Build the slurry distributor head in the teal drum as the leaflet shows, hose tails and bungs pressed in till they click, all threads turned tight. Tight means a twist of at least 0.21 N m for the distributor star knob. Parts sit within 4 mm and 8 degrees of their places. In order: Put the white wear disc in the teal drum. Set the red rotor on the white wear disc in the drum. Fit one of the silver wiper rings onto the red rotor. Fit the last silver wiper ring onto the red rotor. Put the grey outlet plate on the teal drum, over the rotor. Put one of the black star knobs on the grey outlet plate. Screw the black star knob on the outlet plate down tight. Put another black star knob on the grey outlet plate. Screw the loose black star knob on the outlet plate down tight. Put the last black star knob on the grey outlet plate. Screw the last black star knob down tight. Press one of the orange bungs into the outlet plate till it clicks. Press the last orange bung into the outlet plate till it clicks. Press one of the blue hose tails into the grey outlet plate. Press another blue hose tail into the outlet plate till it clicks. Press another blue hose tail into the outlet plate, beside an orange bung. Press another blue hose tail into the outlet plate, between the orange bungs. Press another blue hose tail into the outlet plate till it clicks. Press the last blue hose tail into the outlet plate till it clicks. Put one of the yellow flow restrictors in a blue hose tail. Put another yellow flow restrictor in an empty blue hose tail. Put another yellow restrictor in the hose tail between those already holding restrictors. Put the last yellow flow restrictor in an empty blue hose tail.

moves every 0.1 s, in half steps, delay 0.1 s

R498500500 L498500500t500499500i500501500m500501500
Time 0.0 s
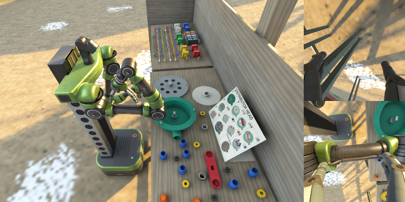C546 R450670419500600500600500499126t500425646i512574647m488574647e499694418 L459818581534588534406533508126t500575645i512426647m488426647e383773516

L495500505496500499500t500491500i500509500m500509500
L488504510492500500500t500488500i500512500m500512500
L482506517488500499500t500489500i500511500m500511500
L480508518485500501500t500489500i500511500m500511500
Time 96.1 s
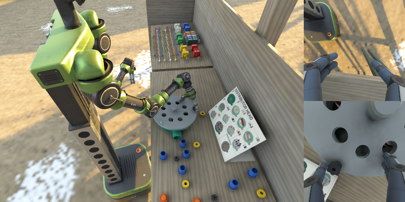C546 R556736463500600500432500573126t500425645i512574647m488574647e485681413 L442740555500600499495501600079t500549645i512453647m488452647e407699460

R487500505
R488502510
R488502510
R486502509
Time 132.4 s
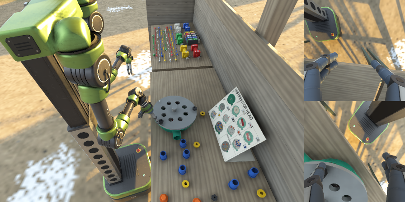C546 R480736434499600499413500549126t500419643i512574647m488574647e443673363 L441711553500600500495500600079t500549645i512453647m488452647e407671460

R572496538t500488492
R579498515t500488492
R509504506500500502500t500484491 B500500500
R504506509500498502500
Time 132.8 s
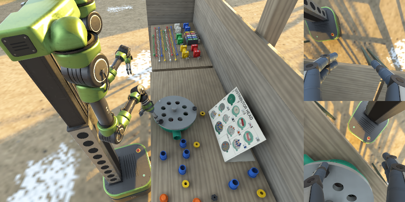C546 R483736435500600497418502557125t500431647i512574647m488574647e444673367 L439711554501600500495500600079t500549645i512453647m488452647e407671460

Rt500477489
L504500501
Rt500492495
R499494506t500499500
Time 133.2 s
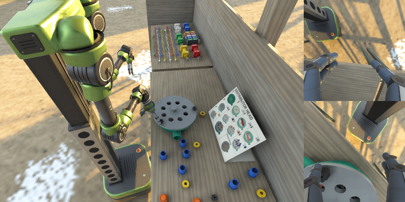C546 R484737436499600496420502560126t500409637i512574647m488574647e444673367 L442712555499600500495500600079t500549645i512453647m488452647e408671460

R497496503t500505503
Rt500509506
R502498500t500513508
R501500494t500516508
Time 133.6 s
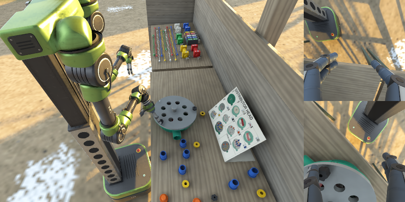C546 R483737435499600496418501558126t500408637i512574647m488574647e444673366 L441712554500600500495500600079t500549645i512453647m488452647e407671460

R500494492502490500500t500517508
R500482492504484501500t500518508
R500470492506476499500t500515506
R499462494509472498500t500511504
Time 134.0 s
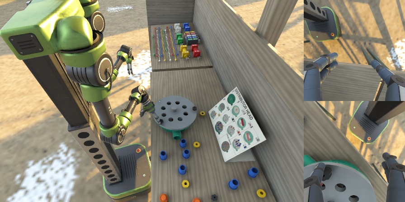C546 R483736434499600496417501555126t500422644i512574647m488574647e443673364 L441712554500600500495500600079t500549645i512453647m488452647e407671460

R519460496507476497500t500506502
R551466503t500501500
R566474506502490498500t500495499
R559480513t500487497
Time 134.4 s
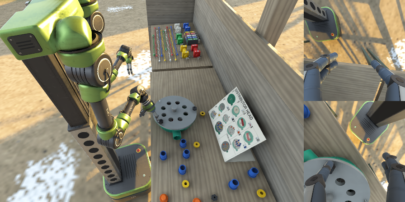C546 R485731432499600499411499546116t500441650i512574647m488574647e441673360 L441712554500600500495500600079t500549645i512453647m488452647e407671460

R530510504t500490497
R510542500t500493498
R500552498t500496498
R497538495
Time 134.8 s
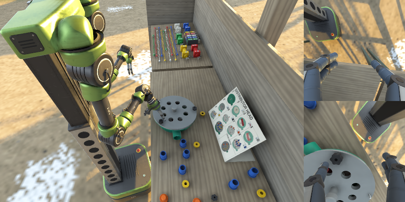C546 R492731434500600500410500544126t500427647i512574647m488574647e441673363 L442712555500600499495500600079t500549645i512453647m488452647e407671460

R497518497
hold
hold
hold
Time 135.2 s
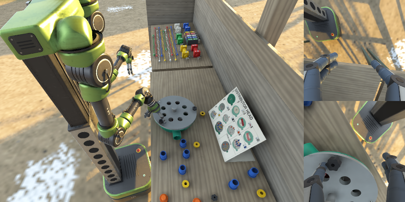C546 R492736434500600500410500543126t500425645i512574647m488574647e441673363 L441712554500600500495500600079t500549645i512453647m488452647e407671460

R498500498
R497500497
R495500495
R490500492
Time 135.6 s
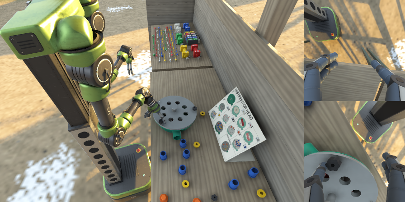C546 R492736434500600500410500543126t500425645i512574647m488574647e441673363 L441712555500600500495500600079t500549645i512453647m488452647e407671460

R473500484t500501501
R453500480
R439500491
R434500510t500506503
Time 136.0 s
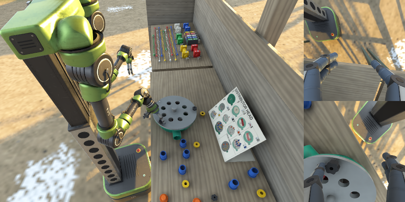C546 R488736431500600500410500543126t500419643i512574647m488574647e440672359 L442712555500600500495500600079t500549645i512453647m488452647e407671460

R452500541t500509504
R477500560t500510505
R513498564t500509504
R543498558t500508503
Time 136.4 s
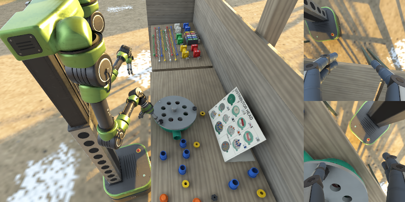C546 R481736433501600499411501546126t500422644i512574647m488574647e442673360 L441712554500600500495500600079t500549645i512453647m488452647e407671460

R563500532
R562502487t500497498
R544502450t500492497
R522502425t500489496
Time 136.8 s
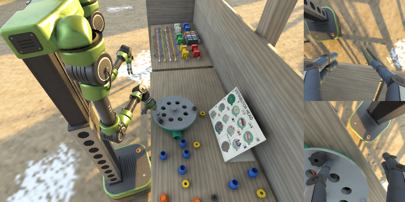C546 R488736441500600500410500544121t500436649i512574647m488574647e444673367 L441712555500600499495501600079t500549645i512453647m488452647e407671460

R503502429t500486495
Rt500487495
Rt500496498
Rt500499500
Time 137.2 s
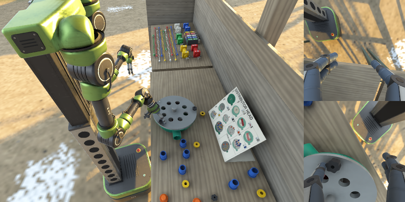C546 R491736431500600500409500542126t500422644i512574647m488574647e440672360 L442712554500600500495500600079t500549645i512453647m488452647e407671459

R502500502t500503501
Rt500504502
R500500502
R494500501
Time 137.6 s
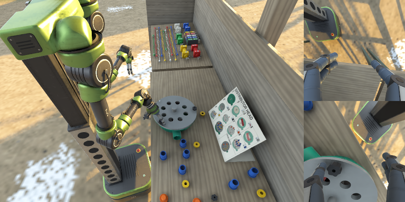C546 R491736431500600500410500543126t500424645i512574647m488574647e440672360 L441712555500600500495500600079t500549645i512453647m488452647e407671460

R487500501
R483500502500500500500
R483500502
R483500504t500503501
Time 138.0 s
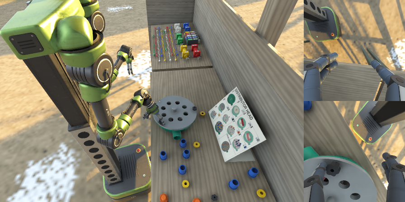C546 R490736431500600500410500543126t500422644i512574647m488574647e440672360 L442712554500600500495500600079t500549645i512453647m488452647e407671460

R481500502t500505502
R481500502t500507503
R480500500t500509504
R481498504t500511505
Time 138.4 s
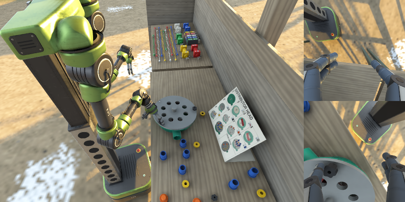C546 R487737431500600500410500544126t500419643i512574647m488574647e441672359 L442712554500600500495500600079t500549645i512453647m488452647e407671460

R480498506t500512505
R481498510t500512505
R481500512t500512505
R484500515t500510504
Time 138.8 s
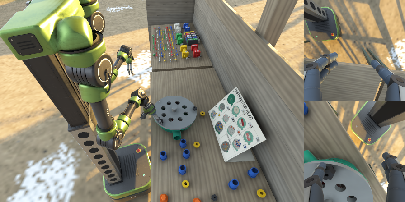C546 R485737431500600500411500545126t500423645i512574647m488574647e441672358 L441712554500600500495500600079t500549645i512453647m488452647e407671460

R486500517t500508503
R488498516t500503501
R490498518
R494498519t500501500
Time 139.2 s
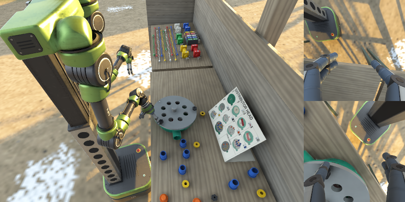C546 R482737432500600499411501545126t500430647i512574647m488574647e441672359 L441712554500600500495500600079t500549645i512453647m488452647e407671460

R496500520t500499500
R498500520t500497499
R498500518t500495498
R501500516t500493498
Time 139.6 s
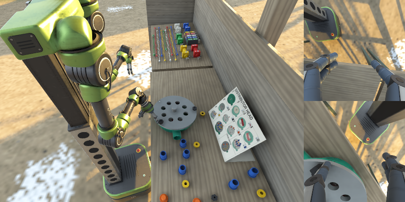C546 R481737435500600500410500544125t500432648i512574647m488574647e442673361 L441712555500600500495500600079t500549645i512453647m488452647e407671460

R503498515t500493497
R505498515t500492497
R507498514
R510498512t500492497
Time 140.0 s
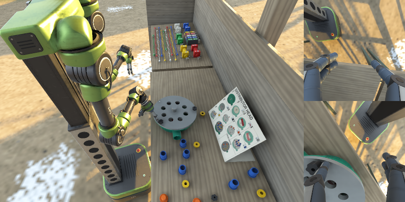C546 R481737438500600500410500544126t500429647i512574647m488574647e443673364 L441712555500600500495500600079t500549645i512453647m488452647e407671460

R512500511t500492496
R514500509t500492496
R517500508t500491495
R517500506t500490495
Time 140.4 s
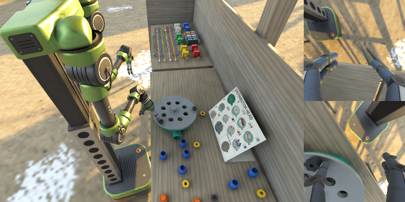C546 R483737440500600500410500544126t500429647i512574647m488574647e444673366 L441712555500600500495500600079t500549645i512453647m488452647e407671460

R518500502t500489495
R516498499
R517498496t500489496
R516498493
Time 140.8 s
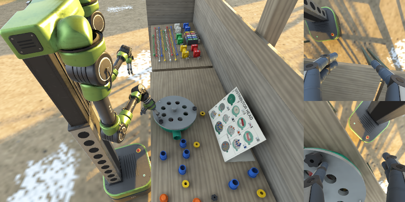C546 R485737442500600500410499543126t500426646i512574647m488574647e444673367 L441712555500600499495500600079t500549645i512453647m488452647e407671460

R514500491t500493497
R515500489t500496497
R515500489t500498498
R513500486t500499499
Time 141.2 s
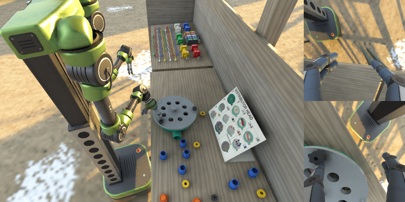C546 R487737441500600500410500543126t500420644i512574647m488574647e444673368 L441712555500600500495500600079t500549645i512453647m488452647e407671460

R511500486t500500499
R510500484t500501500
R510500484t500502501
R506500483
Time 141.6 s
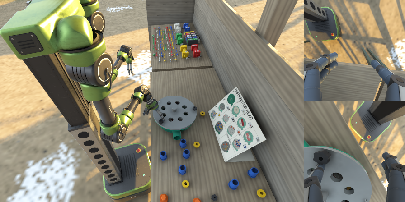C546 R490737440500600500410500543126t500421643i512574647m488574647e444673367 L441712555500600500495500600079t500549645i512453647m488452647e407671460

R504500480t500502502
R502500480
R501500478t500503502
R499500477
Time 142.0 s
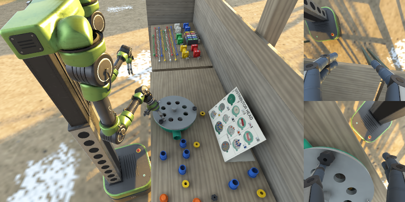C546 R491736438500600500410500543126t500422644i512574647m488574647e443673365 L441712555500600500495500600079t500549645i512453647m488452647e407671460

R495500476t500504502
R493502478t500505502
R490502479
R488502481t500506502
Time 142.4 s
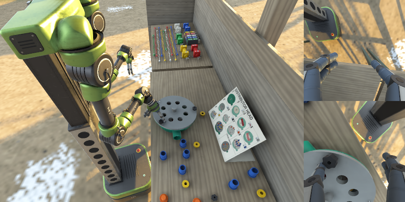C546 R491736436500600500409500542126t500421644i512574647m488574647e442673364 L442712555500600500495500600079t500549645i512453647m488452647e407671460

R485500483t500508503
R485500484
R486500489t500510504
hold
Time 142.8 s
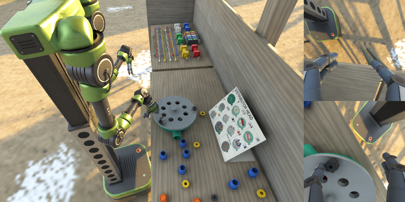C546 R490736433500600500410500543126t500421644i512574647m488574647e441673361 L442712554500600500495500600079t500549645i512453647m488452647e407671460

Rt500511504
Rt500512504
Rt500512505
Rt500512505
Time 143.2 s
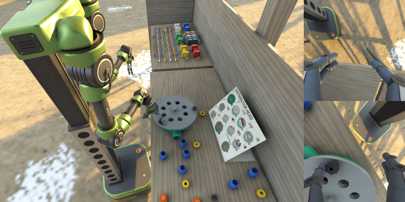C546 R490736432500600500410500543126t500422644i512574647m488574647e441673361 L442712554500600500495500600079t500549645i512453647m488452647e407671460

Rt500513505
R500502500500494502500t500506503i500492500m500492500
R515502495500482502500t500504502i500488500m500488500
R531502490500462502500i500489500m500489500
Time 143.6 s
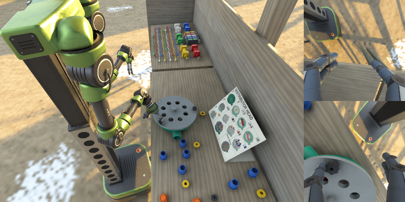C546 R490736432500600500409500542126t500422644i512570647m488570647e441673361 L442712554500600500495500600079t500549645i512453647m488452647e407671460

R544502485500438502500t500502501i500490500m500489500
R551500482500418500500i500489500m500489500
R549500482500408498500i500489500m500489500
R543500483500404498500i500489500m500489500
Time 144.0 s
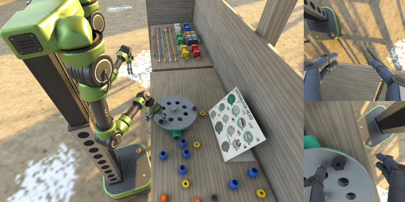C546 R497737430498600499400498509113t500425646i512556647m488556647e437672357 L441712555500600500495500600079t500549645i512453647m488452647e407671460

R532500486502404498500i500489500m500489500
R523498491502412498500i500489500m500489500
R513498495503428497500i500489500m500489500
R507496497501450496500i500489500m500488500
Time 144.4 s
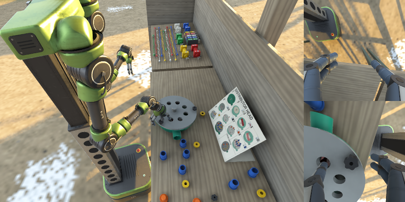C546 R501737428498600499407498464102t500425646i512545647m488545647e433671356 L441712554500600500495500600079t500549645i512453647m488452647e407671460

R502498498501470496500t500504501i500498499m500498499
Rt500520504i500490498m500490498
Rt500506500i500495500m500495500
Rt500508498
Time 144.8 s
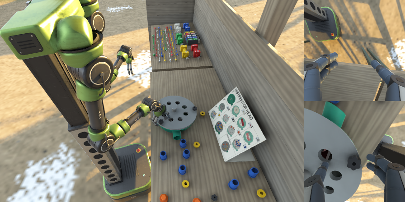C546 R502737428500600500417499444089t500430647i512536646m488536646e431671355 L441712555500600500495500600079t500549645i512453647m488452647e407671460

Rt500504497m500499501
Rt500508498
Rt500510500
Rt500512500
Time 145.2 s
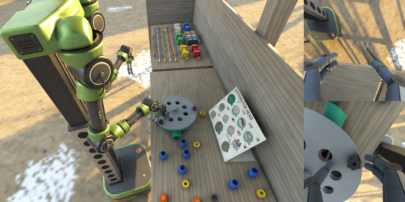C546 R502737428500600500418500443072t500442645i512532647m488531647e431671355 L441712554500600500495500600079t500549645i512453647m488452647e407671460

Rt500512500i500498500m500498500
R500498498t500511500i500490500m500490500
R503498497500502500500t500511500i500488500m500488500
Rt500512500i500488500m500488500
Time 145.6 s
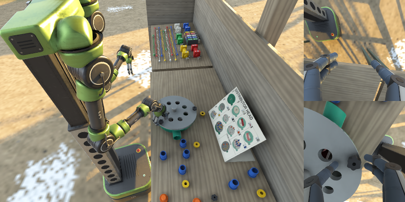C546 R502737428500600500418500443058t500454646i512530647m488529647e431671355 L441712554500600500495500600079t500549645i512453647m488452647e407671460

R503498497t500512500i500489500
Rt500512500i500494500m500495500
R500498498t500512500i500500499m500500499
Rt500513500
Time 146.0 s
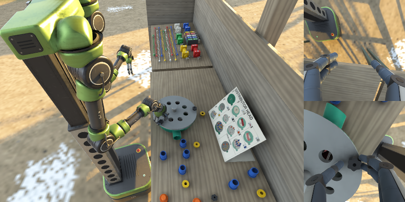C546 R503737428500600500417500444032t500469646i512519648m488519647e430671355 L441712554500600500495500600079t500549645i512453647m488452647e407671460

Rt500513499m500500499
Rt500505498i500493498m500493498
R498500500500504500500t500517492i500480494m500481494
R498500498500518500500t500529483i500469487m500469487
